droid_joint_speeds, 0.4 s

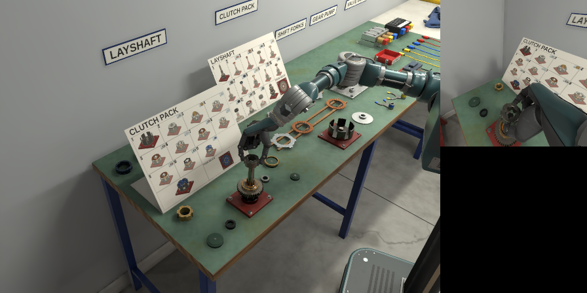R joints 97 -5 -89 70 -112 56 -96, 578 315 185, -8 47 -88, 99 17 0, 27, tips 14 18 124, 14 74 125, 6 44 63, -10 42 56, -22 42 51. Torso joints 650. Base. Camera 273 1141 930, 35 -70 -62, -90 -44 -1

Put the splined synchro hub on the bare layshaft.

[-0.14, 0.00, -0.12, 0.03, -0.16, -0.12, 0.10, 0.88, 0.000, 0.000, 0.000, 0.000, 0.000, 0.000, 0.000, 0.000, 0.000, 0.000, 0.000, 0.000, 0.000, 0.000, 0.000, 0.000, 0.000, 0.000, 0.000]
